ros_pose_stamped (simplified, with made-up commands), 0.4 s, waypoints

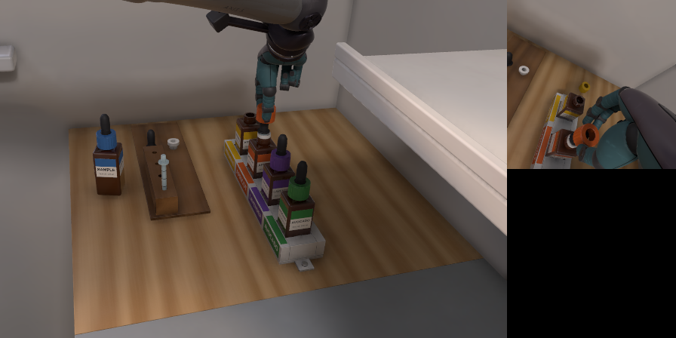R 589 -294 159, -1 0 -100, 79 61 -1, 25, tips 16 25 125, 24 66 125, 6 66 125, -10 42 58, -21 41 52. Base. Camera -84 -709 534, 71 46 -53, 57 -82 7
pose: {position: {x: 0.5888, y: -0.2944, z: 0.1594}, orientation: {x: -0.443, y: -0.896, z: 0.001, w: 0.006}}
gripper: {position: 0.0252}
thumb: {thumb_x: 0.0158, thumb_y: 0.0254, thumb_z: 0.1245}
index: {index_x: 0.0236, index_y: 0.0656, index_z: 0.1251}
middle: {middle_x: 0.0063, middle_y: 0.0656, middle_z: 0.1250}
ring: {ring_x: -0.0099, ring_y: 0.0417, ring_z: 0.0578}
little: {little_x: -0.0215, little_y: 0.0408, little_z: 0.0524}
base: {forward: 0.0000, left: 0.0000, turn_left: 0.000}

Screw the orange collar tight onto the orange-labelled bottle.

pose: {position: {x: 0.5887, y: -0.2944, z: 0.1379}, orientation: {x: -0.443, y: -0.896, z: 0.001, w: 0.005}}
gripper: {position: 0.0102}
thumb: {thumb_x: 0.0154, thumb_y: 0.0327, thumb_z: 0.1226}
index: {index_x: 0.0232, index_y: 0.0620, index_z: 0.1244}
middle: {middle_x: 0.0062, middle_y: 0.0622, middle_z: 0.1244}
ring: {ring_x: -0.0099, ring_y: 0.0423, ring_z: 0.0572}
little: {little_x: -0.0211, little_y: 0.0408, little_z: 0.0522}
base: {forward: -0.0001, left: 0.0001, turn_left: 0.000}
